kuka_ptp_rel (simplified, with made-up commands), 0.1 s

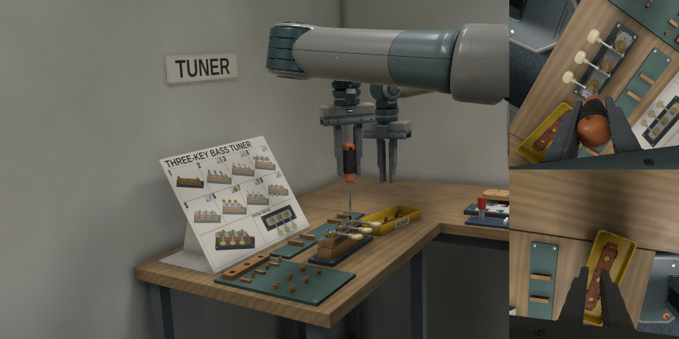R joints 82 73 -89 121 -96 85 -34, 475 -414 127, 0 0 -100, -99 14 0, 18. L joints 98 -5 -97 90 97 -83 -143, 509 -168 198, 0 0 -100, 84 55 0, 33. Torso joints 788. Base. Camera 67 1153 475, 47 -86 -19, -88 -46 -6

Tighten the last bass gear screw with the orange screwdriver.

R: PTP_REL {A1 0.01, A2 0.02, A3 0.01, A4 0.06, A5 -0.01, A6 0.01, A7 0.03}
L: PTP_REL {A1 0.40, A2 0.00, A3 -0.20, A4 0.15, A5 0.22, A6 0.25, A7 7.64}
L: GRIP(22.9)
